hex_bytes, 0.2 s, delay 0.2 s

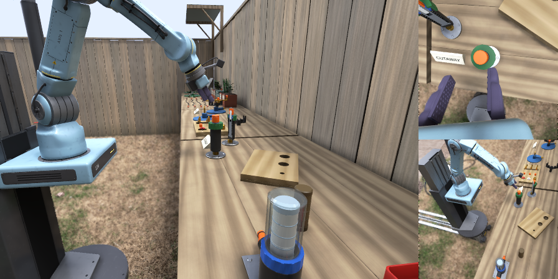R 2 79 792, 49 85 21, 40 0 -91, 49. Camera 304, 0 28 96, 100 1 0

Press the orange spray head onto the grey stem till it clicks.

815800784800800800505
